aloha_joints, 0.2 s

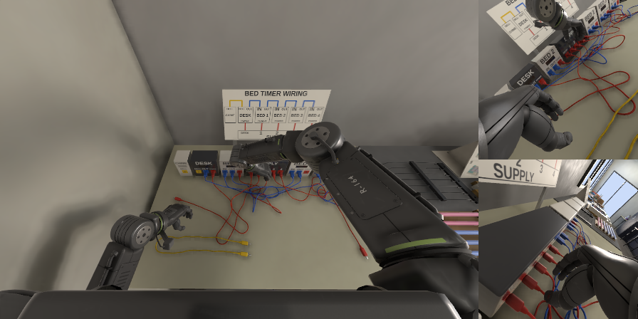R joints 84 0 -132 64 80 -81 162, 551 -96 88, 14 0 -99, 4 -100 0, 26, tips 13 20 104, 18 59 105, 4 59 105, -11 59 102, -23 61 92. L joints -28 20 2 138 30 -71 -3, 322 191 120, -4 -13 -99, -94 34 0, 28, tips 13 -19 104, 17 -60 105, 3 -59 105, -11 -60 102, -23 -62 91. Torso joints 838. Base. Head 0 50. Camera 130 1 703, 64 0 -77, 0 -100 0
[-0.489, 0.351, 0.042, 2.404, 0.528, -1.244, -0.058, 0.34, 0.013, -0.019, 0.104, 0.017, -0.060, 0.105, 0.003, -0.059, 0.105, -0.011, -0.060, 0.102, -0.023, -0.062, 0.091, 1.458, -0.004, -2.299, 1.111, 1.396, -1.413, 2.829, 0.32, 0.013, 0.020, 0.104, 0.018, 0.059, 0.105, 0.004, 0.059, 0.105, -0.011, 0.059, 0.102, -0.023, 0.061, 0.092, 0.838, 0.000, 0.000, 0.000, 0.001, 0.878]

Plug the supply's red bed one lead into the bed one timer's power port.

[-0.493, 0.352, 0.044, 2.407, 0.529, -1.242, -0.059, 0.34, 0.013, -0.019, 0.104, 0.017, -0.060, 0.105, 0.003, -0.059, 0.105, -0.011, -0.060, 0.102, -0.023, -0.062, 0.091, 1.461, -0.002, -2.299, 1.118, 1.396, -1.413, 2.833, 0.32, 0.013, 0.020, 0.104, 0.018, 0.059, 0.105, 0.004, 0.059, 0.105, -0.011, 0.059, 0.102, -0.023, 0.060, 0.091, 0.838, -0.002, -0.002, 0.026, 0.000, 0.878]
